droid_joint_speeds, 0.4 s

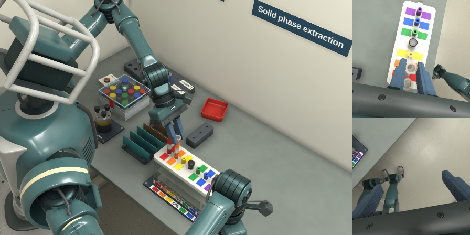R joints 101 77 -80 110 -81 108 -145, 381 -380 277, 0 0 -100, 0 -100 0, 110. L joints 119 31 -111 119 -83 50 27, 409 11 235, 24 -39 -89, -86 -50 -1, 20. Torso joints 443. Base. Camera 59 -855 1188, 27 68 -68, 95 -32 6

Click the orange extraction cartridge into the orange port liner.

[0.00, -0.01, 0.00, -0.01, 0.00, 0.00, 0.00, 0.00, -0.06, -0.01, -0.05, 0.01, -0.11, -0.05, 0.05, 1.00, -0.001, 0.000, 0.000, 0.000]
